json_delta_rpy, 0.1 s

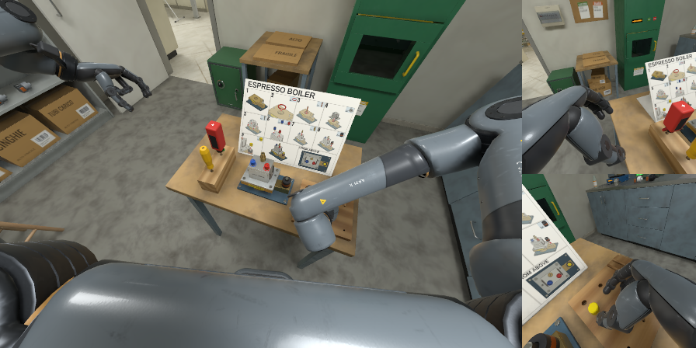R 402 -151 884, 64 28 -71, 19 -96 -20, 18, tips 17 22 124, 26 70 125, 6 44 75, -13 40 67. L 577 434 1114, -10 -49 -87, -98 21 0, 61, tips 17 -8 124, 27 -85 125, 6 -86 124, -13 -40 67. Base. Head 5 56. Camera 122 7 1431, 56 5 -83, 9 -100 0

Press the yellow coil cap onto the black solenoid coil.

{}
